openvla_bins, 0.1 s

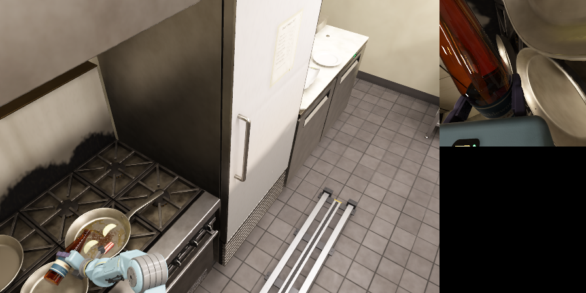R -575 449 1379, -87 0 50, 34 73 59, 58. Base. Camera 1435, 1 -72 -70

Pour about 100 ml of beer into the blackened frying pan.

128 128 128 128 128 128 172 128 128 128
